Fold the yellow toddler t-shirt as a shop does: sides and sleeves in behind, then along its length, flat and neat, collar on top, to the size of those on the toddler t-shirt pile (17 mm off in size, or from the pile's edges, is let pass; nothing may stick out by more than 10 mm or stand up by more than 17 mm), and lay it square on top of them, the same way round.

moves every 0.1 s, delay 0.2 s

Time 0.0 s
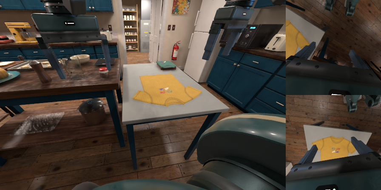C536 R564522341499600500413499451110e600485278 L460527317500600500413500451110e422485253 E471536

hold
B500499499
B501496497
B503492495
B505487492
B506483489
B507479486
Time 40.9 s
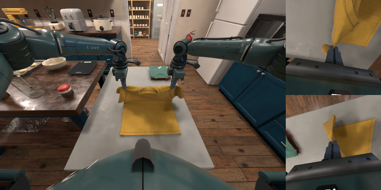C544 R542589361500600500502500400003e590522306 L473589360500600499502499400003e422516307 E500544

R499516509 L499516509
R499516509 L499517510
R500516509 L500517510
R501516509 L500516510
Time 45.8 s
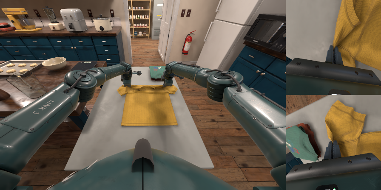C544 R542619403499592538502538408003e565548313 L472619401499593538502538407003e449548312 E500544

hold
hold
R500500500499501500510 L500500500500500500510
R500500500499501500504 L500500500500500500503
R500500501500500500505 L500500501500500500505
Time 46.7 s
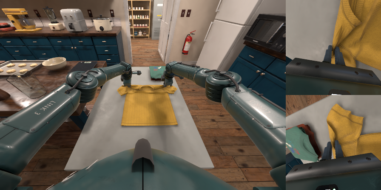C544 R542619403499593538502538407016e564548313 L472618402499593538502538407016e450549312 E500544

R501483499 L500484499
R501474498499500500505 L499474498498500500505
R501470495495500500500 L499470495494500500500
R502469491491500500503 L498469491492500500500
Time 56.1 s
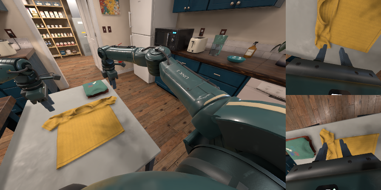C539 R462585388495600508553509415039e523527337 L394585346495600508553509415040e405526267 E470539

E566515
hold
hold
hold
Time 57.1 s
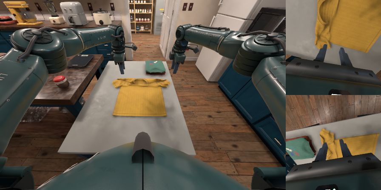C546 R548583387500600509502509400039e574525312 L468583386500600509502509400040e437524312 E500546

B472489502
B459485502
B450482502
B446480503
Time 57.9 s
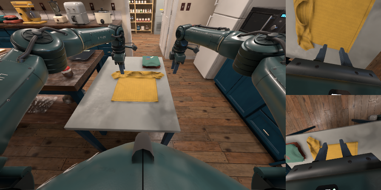C545 R547583387500600509502509400039e573525315 L468583386500600509502509400040e436524315 E500546

B491497501
B499497501
B501493502
B499486504
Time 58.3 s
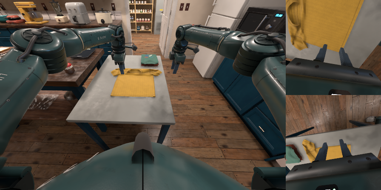C545 R547583388500600509502509400039e574525313 L468583386500600509502509400040e437524313 E500546

B497481506
B496476507
B496472508
B496468509
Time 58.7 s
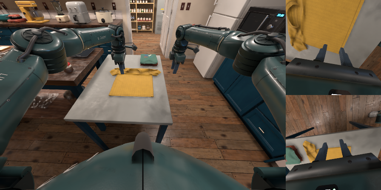C546 R548583387500600509502509400039e573525312 L468583386500600509502509400040e436524312 E500546

B495466510
B495465511
B495464511
B495464510
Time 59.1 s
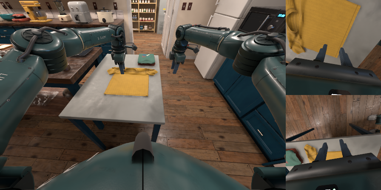C546 R548583387500600509502509400039e572525312 L468583386500600509502509400040e436524313 E500546

B496466510
B496469510
B496472509
B496475507
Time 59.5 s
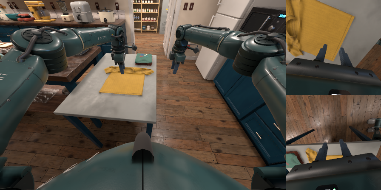C546 R547583387500600509502509400039e572525312 L468583386500600509502509400040e436524313 E500546

B497479506
B498485505
B499490503
hold
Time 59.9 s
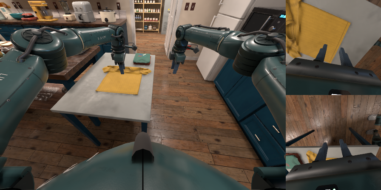C546 R547583387500600509502509400039e573525312 L467583386500600509502509400040e436524312 E500546

B500498501
B500498504
B500495508
B500492511
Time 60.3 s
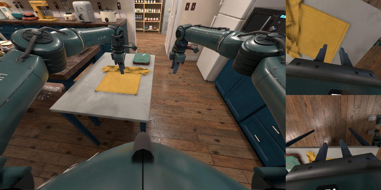C546 R548583387500600509502509400039e574525312 L468583386500600509502509400040e438524312 E500546

B500490513
B500488516
B500485520
B500483523
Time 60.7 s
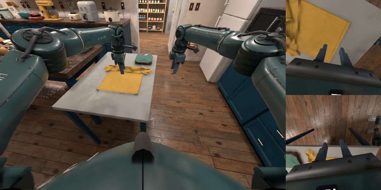C546 R548583387500600509502509400039e574525312 L468583386500600509502509400040e437524312 E500546

B501481526
B501479528
B501477531
B500476534
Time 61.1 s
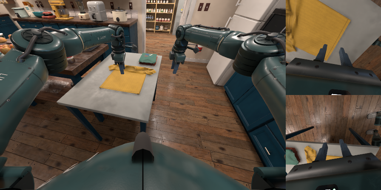C546 R548583387500600509502509400039e574525311 L468583386500600509502509400040e437524313 E500546

B500474536
B501472538
B501470541
B501469543
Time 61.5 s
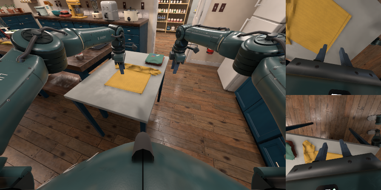C546 R548583387500600509502509400039e574525311 L468583386500600509502509400040e437524313 E500546

B501467545
B502466546
B502465548
B501464550
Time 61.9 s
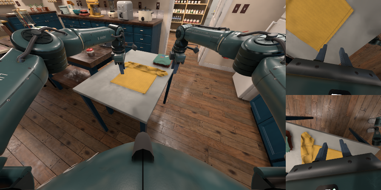C546 R548583387500600509502509400039e574525311 L468583386500600509502509400040e437524313 E500546

B501463551
B502462552
B502461553
B502461554
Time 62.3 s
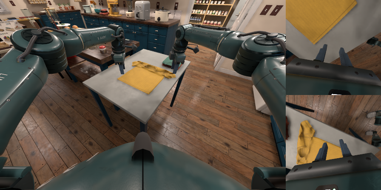C546 R548583387500600509502509400039e574525311 L468583386500600509502509400040e437524313 E500546

B502461554
B502460555
B501459555
B501460555
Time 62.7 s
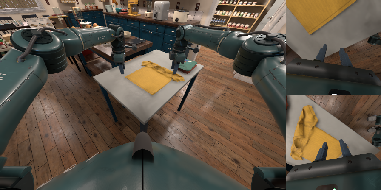C546 R548583387500600509502509400039e574525311 L468583386500600509502509400040e437524313 E500546

B502460555
B502460555
B502460554
B502461553
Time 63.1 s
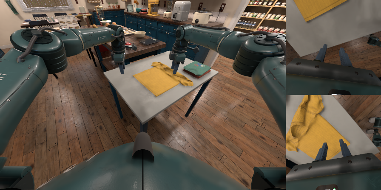C546 R548583387500600509502509400039e574525311 L468583386500600509502509400040e437524313 E500546

B502462553
B501463552
B501463550
B501464549
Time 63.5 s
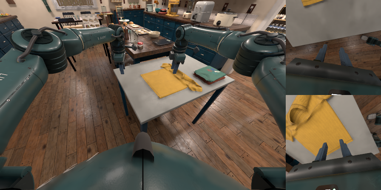C546 R548583387500600509502509400039e574525312 L468583386500600509502509400040e437524312 E500546

B502465548
B502467546
B501468544
B501470542
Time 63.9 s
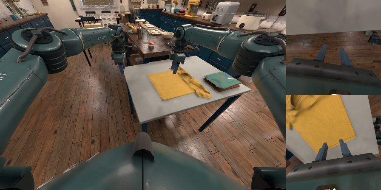C546 R548583387500600509502509400039e574525311 L468583386500600509502509400040e437524313 E500546

B501471540
B501473537
B500474535
B500476532
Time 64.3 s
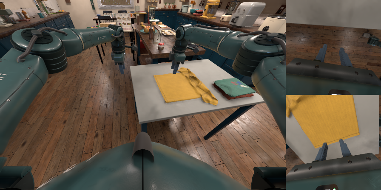C546 R548583387500600509502509400039e574525311 L468583386500600509502509400040e437524313 E500546

B501478530
B501480527
B500482525
B500485522
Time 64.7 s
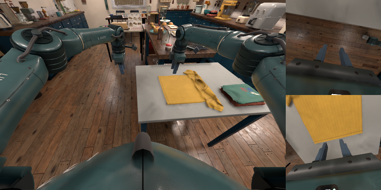C546 R547583387500600509502509400039e574525311 L468583386500600509502509400040e437524313 E500546

B500487518
B500489515
B500491512
B500493509
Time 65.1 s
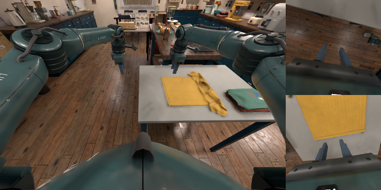C546 R548583387500600509502509400039e574525312 L468583386500600509502509400040e437524312 E500546

B500495506
hold
B501498501
B501496500
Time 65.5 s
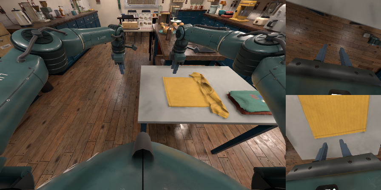C546 R547583387500600509502509400039e574525312 L468583386500600509502509400040e437524312 E500546

B502491500
B504486500
B506482500
B507478500
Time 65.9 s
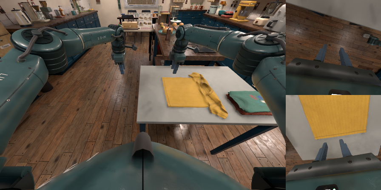C546 R548583387500600509502509400039e573525312 L468583386500600509502509400040e437524312 E500546

B507475500
B508472500
B509469500
B510466501
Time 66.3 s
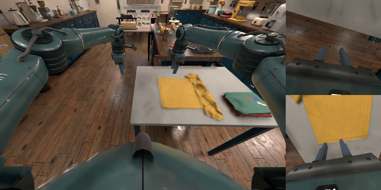C546 R548583387500600509502509400039e573525312 L468583386500600509502509400040e436524312 E500546

B510465501
B510464500
B510463500
B511462500
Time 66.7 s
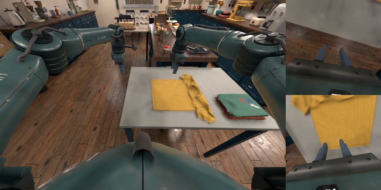C546 R548583387500600509502509400039e572525312 L468583386500600509502509400040e435524311 E500546

B511462500
B511463500
B510465500
B509467500
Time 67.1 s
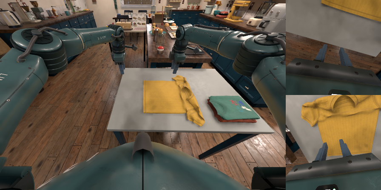C546 R548583387500600509502509400039e572525312 L468583386500600509502509400040e435524311 E500546

B509469500
B509471500
B508474500
B506478500
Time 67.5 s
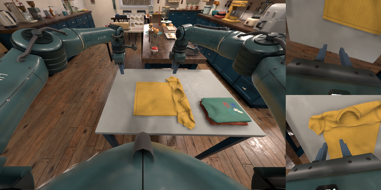C546 R548583387500600509502509400039e572525312 L468583386500600509502509400040e436524312 E500546

B505482500
B504486500
B503490500
B501494500
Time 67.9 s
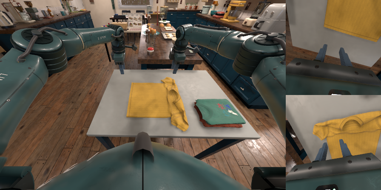C546 R547583387500600509502509400039e573525312 L468583386500600509502509400040e437524312 E500546

B503497500
B513496500
B527491500
B540485500
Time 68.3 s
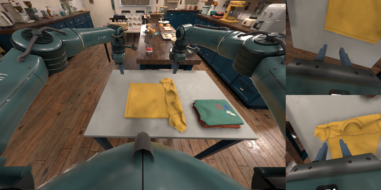C545 R548583388500600509502509400039e574525312 L468583386500600509502509400040e437524312 E500546

B548482499
B548483499
B540486500
B527490500
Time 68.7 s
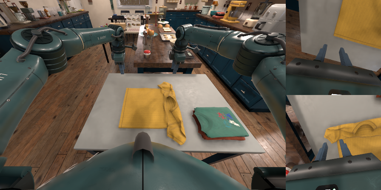C546 R548583387500600509502509400039e573525309 L468583386500600509502509400040e436524309 E500546

hold
hold
hold
hold
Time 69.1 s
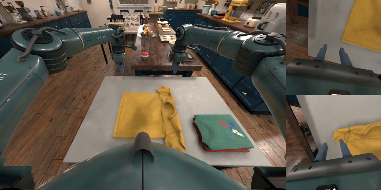C546 R547584387500600509502509400039e574525312 L468583385500600508502508400040e437524312 E500546

hold
hold
hold
hold
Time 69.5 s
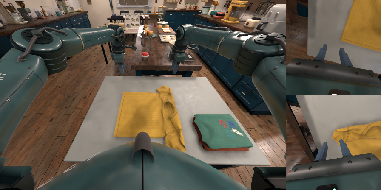C546 R547583387500600509502509400039e574525312 L468583386500600509502509400040e437524312 E500546

hold
R499502491500500500505 L501502491500500500503
R498504480499500500515 L502505481499500500512
R497506469 L503508470
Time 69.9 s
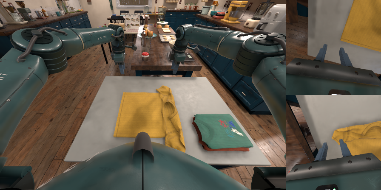C546 R547583387500600509502509400039e574525312 L468583385500600509502509400040e437524312 E500546

R496509461498501500515 L505511462498501500520
R495510457e530492486 L505512458497501500500
R494511457498500500515e525491486 L505513457497500500531
R494511457497500501500 L505514458498500500500
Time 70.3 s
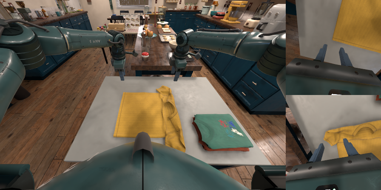C546 R546586372500600507502507400065e586522308 L470587371500600507502507400041e426519309 E500546

R495512458497500501518 L505514459497501499529
R496513461497501500500 L505515462497501500500
R496515465497501500515 L505517466497501500520e493498497
R498517471497500500500 L505519471497501500500
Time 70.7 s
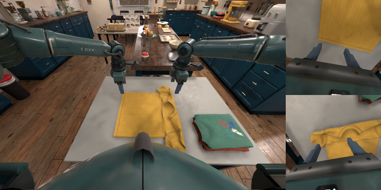C546 R544591354500600504501504400091e597520302 L472593353500600504501504400076e417516306 E500546

R499520475497500500505 L506521475497500500507
R499527477e505507498 L506528477
R499532479499500500503e504509499 L506533478499500500503
R500530486e502512501 L505530485
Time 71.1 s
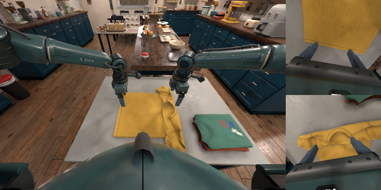C546 R543599341500600500500500400105e602522300 L474602341500600500501500400097e415517305 E500546

R500523493e500510502 L503522493
R500513497e500505501 L501512498
R500504499e500500500
hold
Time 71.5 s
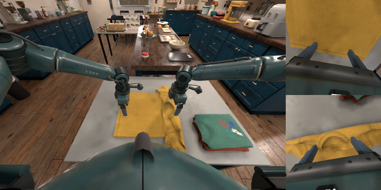C546 R543610336500600500500500400108e602527300 L476613336500600500501500400100e417521307 E500546

hold
R500503501 L500502500
R499507501 L500506500
R499512501 L500511501
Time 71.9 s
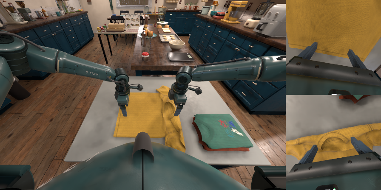C546 R543611336500600500500500400108e602526300 L476614336500600500501500400100e417522307 E500546

R499515502 L500514501
R499517502 L500515501
R499516501 L500514501
R499513501 L500512500
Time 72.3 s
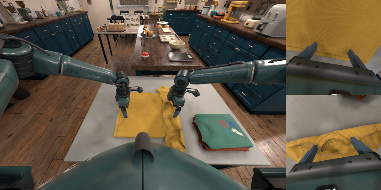C546 R543617337500600500500500400108e601529301 L476619336500600499501499400100e418525308 E500546

R500509501 L500509500
R500505500
hold
hold
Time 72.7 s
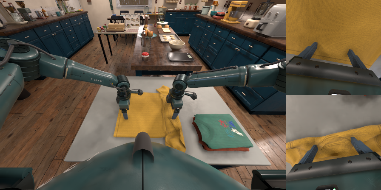C546 R543622337500600500500500400108e600532303 L476623336500600500501500400099e419528309 E500546

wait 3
R501500500 L498503500
R502500500 L496503500
R503501501 L493503500500500500500
R504501501 L491503500
R505501500 L490503500
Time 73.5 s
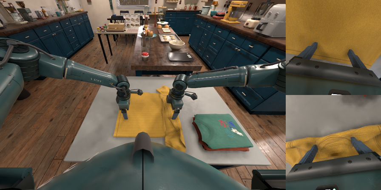C546 R543622337500600500500500400108e600532303 L476623336500600500501500400100e418528309 E500546

R506501500 L489503499
R505501500 L489503499
R505500500 L489503500
R505500500 L489503500e491505497
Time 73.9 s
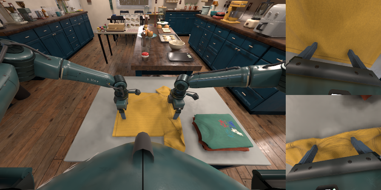C546 R545622337500600500500500400108e601533302 L473623336501600500501500400099e415527308 E500546

R505501501 L489503500e488508496
R504501501 L489503500
R505501500 L488503500
R505501500 L489503500
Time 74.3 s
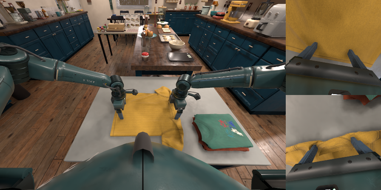C546 R547622337500600500500500400108e603533301 L469623336501600500501500400099e412529306 E500546

R504501500 L489503499
R503500500 L491503499
R503500500 L493503500
L495503500
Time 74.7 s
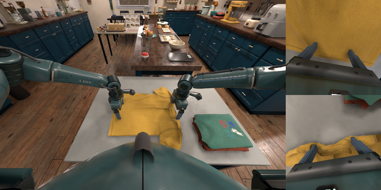C546 R549622337500600500500500400108e604533300 L466623336501600500501500400099e409529305 E500546

hold
hold
hold
hold
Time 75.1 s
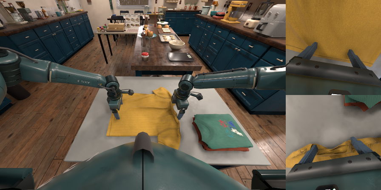C546 R550622337500600500500500400108e604533299 L464623336500600500501500400099e408529304 E500546

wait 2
R502500501 L496503500
R505500501 L494503500
R508500500 L492503500
R509500500 L490503500
R510500500 L491503499
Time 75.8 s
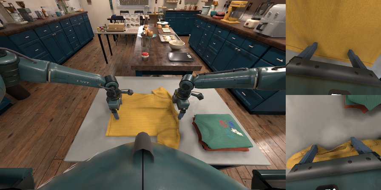C546 R551622337500600500500500400108e605533299 L463623336500600500501500400100e407529304 E500546

R510499500e507496494 L492503499
R510498500e504496496 L493503499
R508497500 L494503500
R506494500 L495503500
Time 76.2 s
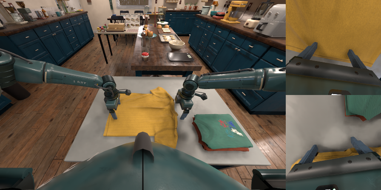C546 R555622337500600500500500400108e608532297 L460623336500600500501500400100e405529303 E500546

R504491500
R501491500
R500490500 L498503499
R500490501
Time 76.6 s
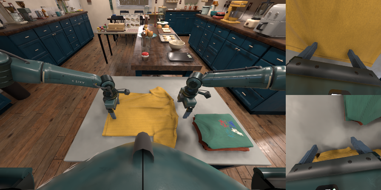C546 R558619337500600500500500400108e610530295 L459622336500600500501500400100e404529302 E500546

R499490500
R499490500
R499490500
R499490501
